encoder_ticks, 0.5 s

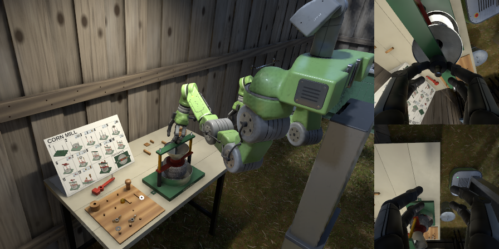R joints 30 -14 87 36 127 149 -89, 458 -378 251, 0 14 -99, -100 -1 0, 53, tips 18 -35 146, 18 35 146, -18 35 146, -18 -35 146. L joints -27 20 59 27 33 -133 42, 590 13 263, 13 23 -96, -87 49 0, 28, tips 18 25 148, 18 -19 146, -18 -33 147, -18 33 146. Torso joints 814. Base. Camera -178 856 932, 56 -69 -46, -75 -66 7
2385,1893,3037,2460,3488,3744,1038,53,18,-35,146,18,35,146,-18,35,146,-18,-35,146,1742,2276,2718,2357,2422,539,2530,28,18,25,148,18,-19,146,-18,-33,147,-18,33,146,814,0,0,2048

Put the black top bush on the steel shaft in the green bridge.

2385,1893,3037,2460,3488,3744,1039,54,18,-35,147,18,35,146,-18,35,146,-18,-35,146,1746,2261,2729,2363,2424,535,2526,12,19,12,144,18,-13,144,-18,-33,147,-18,33,146,814,0,0,2048
